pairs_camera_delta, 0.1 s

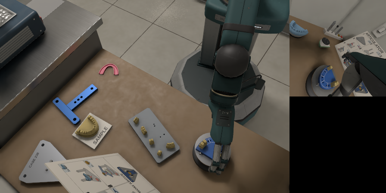R 190 123 721, -1 51 86, -15 85 -50, 96, tips 14 -36 107, 21 129 108, 3 125 111. Camera 797, -9 -52 -85

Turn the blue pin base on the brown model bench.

position x=+0 y=+1 z=+1 thumb thumb_x=+1 thumb_y=+3 thumb_z=+3 index index_x=+0 index_y=-6 index_z=+5 middle middle_x=+1 middle_y=-1 middle_z=+3
